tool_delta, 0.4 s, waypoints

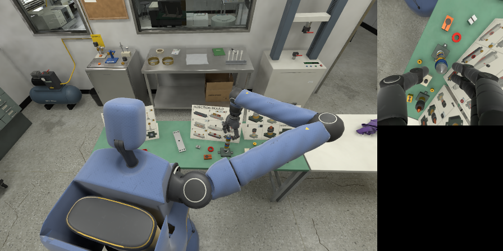R 265 986 793, 1 100 2, -43 -1 90, 53, tips 0 -38 176, 15 37 178, -15 38 178. Base. Camera 2012, -3 74 67, 100 3 0

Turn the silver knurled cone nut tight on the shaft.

R508494438500500500502t500499500i500502500m500501500 B500500500
